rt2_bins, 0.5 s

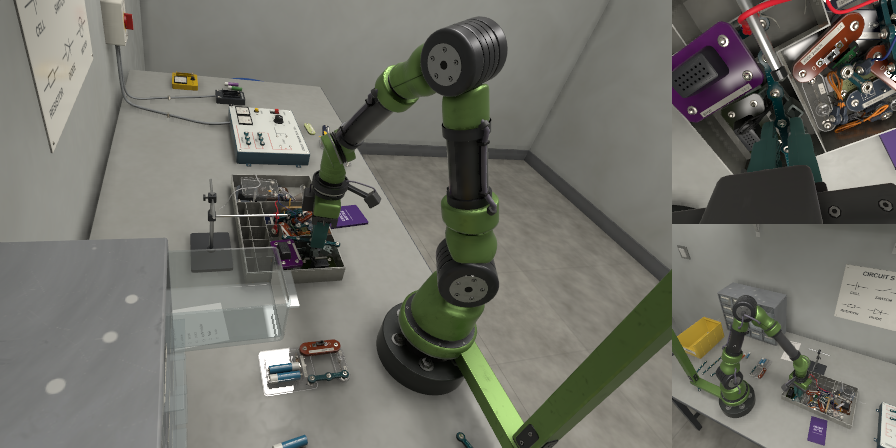R 142 -264 52, 0 -1 -100, -26 -97 1, 13. Camera 399 370 622, -33 -72 -61, -94 27 19

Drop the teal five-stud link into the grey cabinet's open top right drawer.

0 125 138 160 128 128 128 229
